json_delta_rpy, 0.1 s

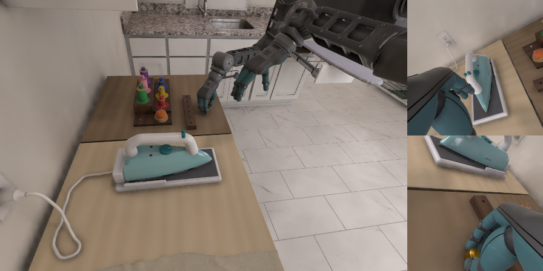R 409 -189 19, 0 0 -100, 91 42 0, 10, tips 15 33 124, 24 58 125, 7 59 125, -10 41 59. L 395 60 254, 0 0 -100, -100 0 0, 96, tips 15 12 123, 21 -106 124, 4 -106 125, -13 -107 122. Base. Camera 778 494 567, -34 -65 -68, -91 42 6

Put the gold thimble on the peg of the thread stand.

{"right": {"position": {"x": 0.7, "y": -0.7, "z": 1.2}, "grip": 0.00}}
